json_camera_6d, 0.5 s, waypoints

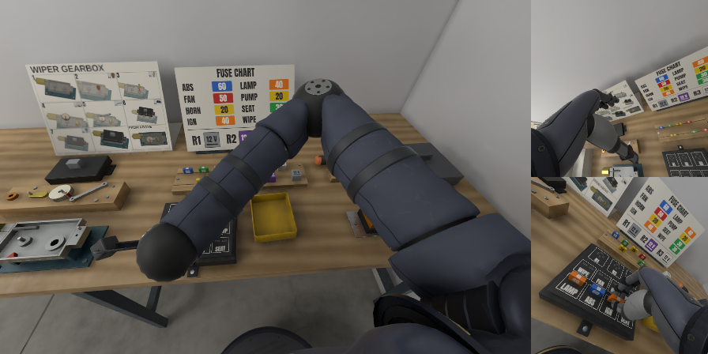R -151 141 480, -3 65 76, -7 -76 64, 4, tips 15 38 124, 24 56 126, 7 57 125, -10 42 56, -22 42 51. L -240 -307 264, 0 68 73, 34 69 -64, 96, tips 15 12 123, 21 -106 124, 4 -106 125, -13 -107 122, -28 -104 102. Base. Head -20 47. Camera 507, 0 -68 -73
{"right": {"position": [-0.151, 0.141, 0.480], "rotation": [-0.997, 0.032, -0.065, -0.066, -0.761, 0.645], "gripper": 0.004, "thumb": [0.015, 0.038, 0.124], "index": [0.024, 0.056, 0.126], "middle": [0.007, 0.057, 0.125], "ring": [-0.010, 0.042, 0.056], "little": [-0.022, 0.042, 0.051]}, "left": {"position": [-0.240, -0.307, 0.264], "rotation": [0.939, -0.251, 0.233, 0.343, 0.687, -0.641], "gripper": 0.096, "thumb": [0.015, 0.012, 0.123], "index": [0.021, -0.106, 0.124], "middle": [0.004, -0.106, 0.125], "ring": [-0.013, -0.107, 0.122], "little": [-0.028, -0.104, 0.102]}, "base": [0.000, 0.000, 0.000], "head": [-0.350, 0.821]}

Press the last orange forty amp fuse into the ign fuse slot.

{"right": {"position": [-0.151, 0.151, 0.491], "rotation": [-0.997, 0.033, -0.063, -0.066, -0.760, 0.646], "gripper": 0.000, "thumb": [0.023, 0.084, 0.093], "index": [0.018, 0.031, 0.112], "middle": [0.005, 0.033, 0.110], "ring": [-0.010, 0.043, 0.057], "little": [-0.021, 0.041, 0.052]}, "left": {"position": [-0.240, -0.307, 0.264], "rotation": [0.939, -0.251, 0.233, 0.343, 0.687, -0.641], "gripper": 0.096, "thumb": [0.015, 0.012, 0.123], "index": [0.021, -0.106, 0.124], "middle": [0.004, -0.106, 0.125], "ring": [-0.013, -0.107, 0.122], "little": [-0.028, -0.104, 0.102]}, "base": [0.000, 0.000, 0.000], "head": [-0.350, 0.820]}
